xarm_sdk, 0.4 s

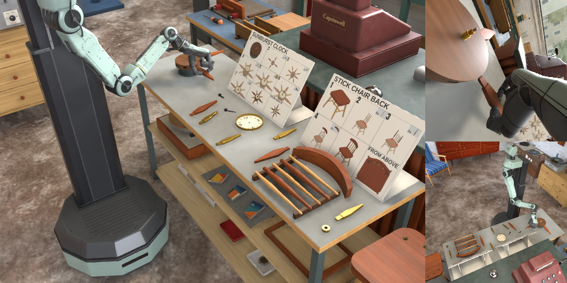R 22 607 54, 51 2 -86, -3 100 1, 12, tips 23 34 129, 23 78 130, 8 54 75, -13 52 67. Base. Camera 1746 -335 1105, -70 39 -60, 52 85 -5
arm.set_servo_cartesian([22.5, 606.7, 54.5, 179.6, 30.7, -178.7])
arm.set_gripper_position(92)
arm.move_thumb(22.6, 34.2, 128.5)
arm.move_index(23.3, 77.7, 130.5)
arm.move_middle(8.0, 53.8, 75.4)
arm.move_ring(-13.4, 52.1, 67.1)
base.move(0.0, 0.0, 0.0)

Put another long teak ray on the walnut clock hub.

arm.set_servo_cartesian([18.7, 606.2, 55.4, 179.1, 30.9, -178.9])
arm.set_gripper_position(0)
arm.move_thumb(23.1, 39.3, 126.4)
arm.move_index(24.4, 71.1, 128.0)
arm.move_middle(8.0, 53.4, 75.7)
arm.move_ring(-13.3, 52.2, 67.1)
base.move(-0.2, 0.0, 0.0)
